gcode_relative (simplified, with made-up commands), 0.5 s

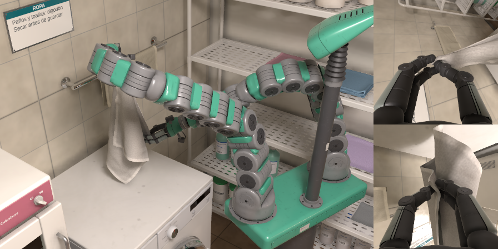R 429 458 1071, 48 77 -42, -85 53 0, 0, tips 0 -8 147, 12 7 148, -12 7 148. L 453 551 1431, 78 -52 -34, -28 19 -94, 0, tips 0 5 144, 12 -8 148, -12 3 144. Camera -899 1138 2051, 71 -46 -53, -55 -84 0

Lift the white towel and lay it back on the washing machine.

T1 M100 (thumb) 0.0 22.6 -15.1
T1 M100 (index) 0.0 -18.0 -10.2
T1 M100 (middle) 0.0 -18.7 -10.3
T2 G91 G1 X0.0 Y0.0 Z0.0 A0.0 B0.0 C0.0 S0.4
